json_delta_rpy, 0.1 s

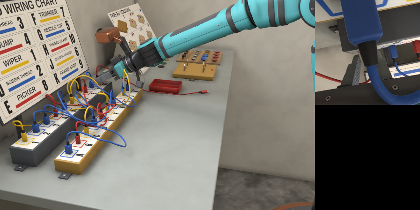R 895 -134 69, 87 14 -48, -16 99 0, 28. Base. Camera 358 843 455, 28 -87 -41, -95 -31 0

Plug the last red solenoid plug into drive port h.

{"arm": {"position": {"x": -1.0, "y": -0.4, "z": 1.3}}}
